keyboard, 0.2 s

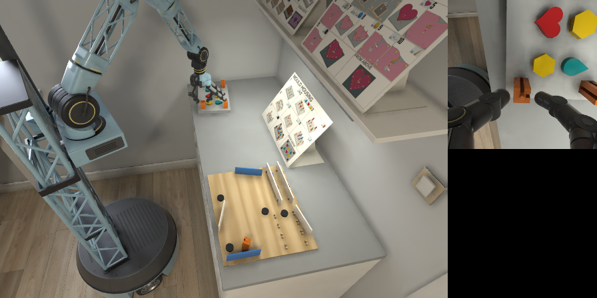R -113 884 1264, 4 100 1, 100 -4 8, 35, tips 0 -30 176, 30 121 160, 0 28 178, -30 124 157. Camera 966, 1 71 70, 100 -1 0

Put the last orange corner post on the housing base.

> d3 r13 s13
